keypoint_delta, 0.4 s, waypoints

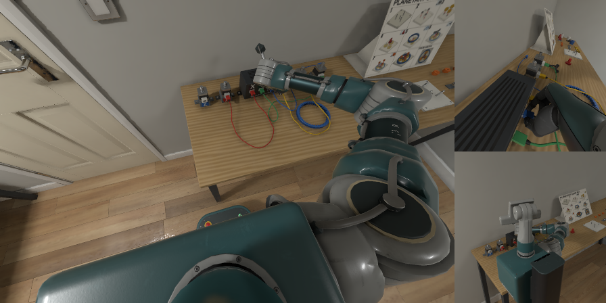R 204 510 561, -9 91 40, 95 -4 30, 3, tips 11 34 123, 16 58 125, 7 45 63, -10 43 56, -21 42 51. Base. Camera 563, 0 91 42, 100 0 0

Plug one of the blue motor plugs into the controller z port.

R501501497504500502495501499t506523491i504476490m500500500r499499500l500500500 B500500501
